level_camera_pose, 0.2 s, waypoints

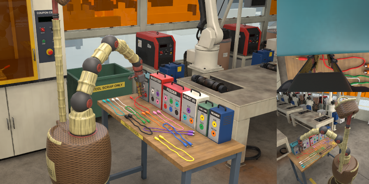R 36 895 2460, 16 98 9, 50 0 -86, 25. Base. Camera 958, 0 34 94, 100 -1 0
R509724865516598509550500414025 B500500500

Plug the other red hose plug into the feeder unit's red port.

R509723865516598509550500414028
